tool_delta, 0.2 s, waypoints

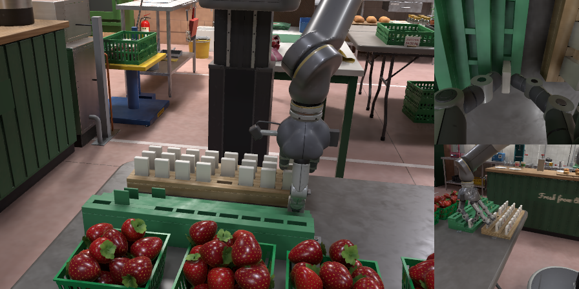R 170 431 768, 1 100 5, 17 -5 98, 10, tips 0 -19 176, 30 118 163, 0 15 178, -30 118 163. Base. Camera 500, 1 38 92, 100 -2 0

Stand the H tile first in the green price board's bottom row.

R500500496500500500505t500496500i500502498m500503500r500502498 B500500500
